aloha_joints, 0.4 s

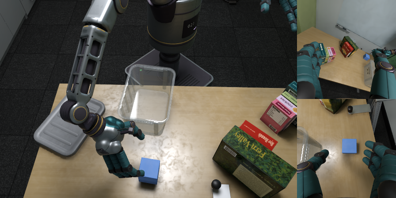R joints 60 53 -2 49 28 70 -22, 598 -848 189, 45 35 -82, 62 -79 0, 140, tips 0 -86 232, 37 82 234, 0 82 234, -37 82 234. L joints -12 15 -14 138 -58 -42 130, 666 -14 493, 66 -68 -33, -54 -73 42, 202, tips 0 120 232, 37 -117 234, 0 -117 234, -37 -117 234. Torso joints 135. Camera 947 -1079 1177, -43 38 -82, 68 73 -2
[-0.213, 0.269, -0.239, 2.412, -1.013, -0.739, 2.261, 1.00, 0.000, 0.120, 0.232, 0.037, -0.117, 0.234, 0.000, -0.117, 0.234, -0.037, -0.117, 0.234, 1.055, 0.922, -0.031, 0.847, 0.487, 1.221, -0.386, 0.69, 0.000, -0.086, 0.232, 0.037, 0.082, 0.234, 0.000, 0.082, 0.234, -0.037, 0.082, 0.234, 0.135]

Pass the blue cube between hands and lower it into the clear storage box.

[-0.212, 0.270, -0.239, 2.411, -1.018, -0.741, 2.263, 1.00, 0.000, 0.120, 0.232, 0.037, -0.117, 0.234, 0.000, -0.117, 0.234, -0.037, -0.117, 0.234, 1.046, 0.980, -0.043, 0.772, 0.474, 1.218, -0.367, 0.69, 0.000, -0.086, 0.232, 0.037, 0.083, 0.234, 0.000, 0.083, 0.234, -0.037, 0.083, 0.234, 0.135]
